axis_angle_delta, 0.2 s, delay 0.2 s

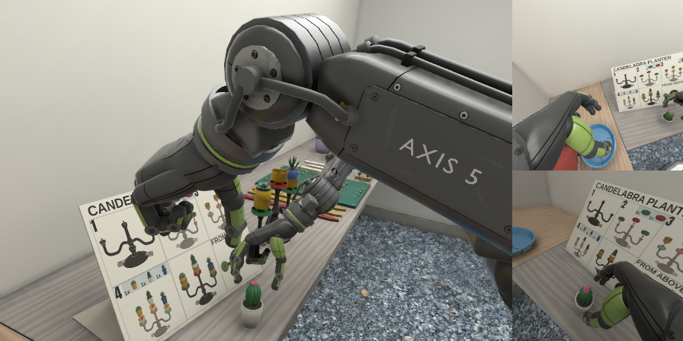R 442 26 91, -3 42 -91, 100 8 0, 62, tips 15 8 125, 24 85 126, 7 85 125, -10 40 66, -22 39 60. L 437 368 360, -4 -38 -93, -100 9 0, 62, tips 15 -8 124, 24 -86 126, 6 -85 126, -10 -40 66, -22 -39 60. Base. Camera 292 722 545, 23 -93 -29, -96 -27 9

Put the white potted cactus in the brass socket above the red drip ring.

right position: -0.1 1.8 -3.9; rotation: -0.52 -0.86 0.04 0.5; gripper: 6.2; thumb: 0.0 0.0 0.0; index: 0.0 0.0 0.0; middle: 0.0 0.0 0.0; ring: 0.0 0.0 -0.1; little: 0.0 0.0 0.0
left position: 0.0 0.0 0.0; thumb: 0.0 0.0 0.0; index: 0.0 0.0 0.0; middle: 0.0 0.0 0.0; ring: 0.0 0.0 0.0; little: 0.1 0.0 -0.1
base: 0.0 0.0 0.0
